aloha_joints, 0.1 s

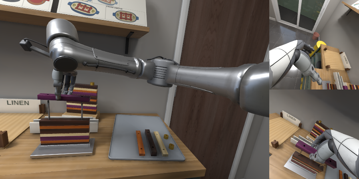R joints 81 37 -64 103 49 -103 110, 718 -62 236, 12 11 -99, 84 -55 4, 19, tips 16 32 134, 25 68 135, 6 68 135, -11 67 131. L joints 93 82 -59 125 -108 88 -22, 575 230 370, 64 -49 -59, -36 -87 33, 104, tips 9 10 133, 25 -112 135, 7 -113 135, -11 -113 131. Torso joints 717. Base. Camera 195 89 386, 66 -72 -21, -72 -69 9
[1.622, 1.437, -1.038, 2.181, -1.884, 1.531, -0.391, 1.00, 0.009, 0.010, 0.133, 0.025, -0.112, 0.135, 0.007, -0.113, 0.135, -0.011, -0.113, 0.131, 1.417, 0.650, -1.125, 1.797, 0.851, -1.804, 1.919, 0.18, 0.016, 0.032, 0.134, 0.025, 0.068, 0.135, 0.006, 0.068, 0.135, -0.011, 0.067, 0.131, 0.717, 0.000, 0.000, 0.000]

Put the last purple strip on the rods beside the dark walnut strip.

[1.622, 1.437, -1.038, 2.181, -1.884, 1.531, -0.391, 1.00, 0.009, 0.010, 0.133, 0.025, -0.112, 0.135, 0.007, -0.113, 0.135, -0.011, -0.113, 0.131, 1.411, 0.646, -1.129, 1.795, 0.844, -1.803, 1.924, 0.04, 0.014, 0.051, 0.128, 0.024, 0.059, 0.132, 0.007, 0.064, 0.134, -0.011, 0.064, 0.130, 0.717, 0.000, 0.000, 0.000]
